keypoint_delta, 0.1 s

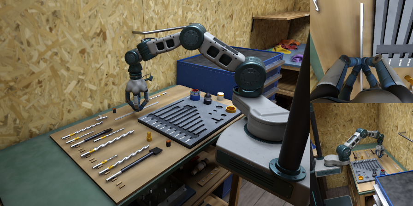R -102 502 1043, 0 100 0, -5 0 -100, 3, tips 0 -11 157, 11 0 157, 0 11 157, -11 0 157. Base. Camera 567, -1 42 91, 100 3 0

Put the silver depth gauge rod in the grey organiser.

R549485518502500496503501505t500510494i485500492m500485492r515500491 B500500500
